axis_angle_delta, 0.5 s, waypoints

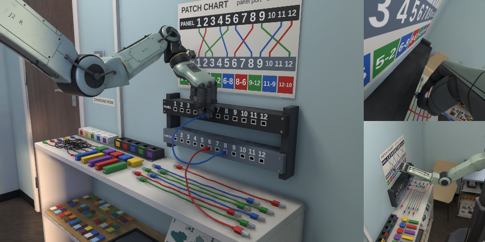R 320 641 238, 5 10 -99, 94 -35 1, 1, tips 20 42 148, 22 70 150, 8 54 76, -14 52 67. Base. Camera 698 -254 411, -45 87 -20, 89 45 0

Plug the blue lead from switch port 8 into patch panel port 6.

position: 0.2 0.4 0.0; gripper: 0.0; thumb: 0.3 1.2 -0.4; index: 0.2 -1.2 -0.4; middle: 0.0 -0.1 0.1; ring: 0.0 0.0 0.0
base: 0.0 0.0 0.0
